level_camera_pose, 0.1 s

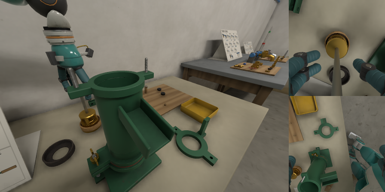R 197 -76 163, -1 100 0, 48 1 -88, 126, tips 0 -75 146, 12 74 147, -12 74 147. L -209 163 301, 0 100 1, 88 0 -48, 50, tips 0 34 145, 12 -34 146, -12 -33 146. Base. Head 0 30. Camera 310, 0 50 87, 100 0 0
R549481291499600500548501412126t500500500i500500500m500500500 L448541325500600501588500452050t500500500i500500500m500500500 B500500500 E500500

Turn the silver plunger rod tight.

Rt500501500 L447544325499600500555500417051t500501500
